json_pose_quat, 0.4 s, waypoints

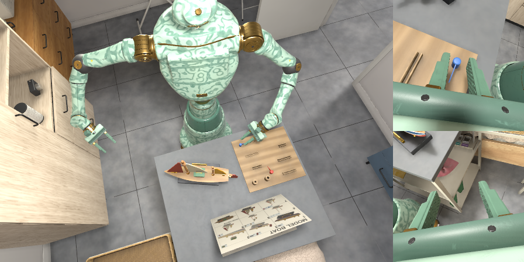R 354 -534 193, 55 56 -62, 71 -70 0, 62. L 350 225 71, 31 -72 -63, -92 -39 0, 28. Base. Camera 803 7 1414, -37 -4 -93, 7 100 -7
{"right": {"position": [0.354, -0.534, 0.193], "rotation": [0.168, -0.829, -0.346, -0.405], "gripper": 0.062}, "left": {"position": [0.350, 0.225, 0.071], "rotation": [0.238, 0.753, -0.497, 0.360], "gripper": 0.028}, "base": [0.000, 0.000, 0.000]}

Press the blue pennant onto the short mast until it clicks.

{"right": {"position": [0.354, -0.534, 0.192], "rotation": [0.167, -0.830, -0.346, -0.404]}, "left": {"position": [0.350, 0.222, 0.064], "rotation": [0.237, 0.754, -0.497, 0.359]}}
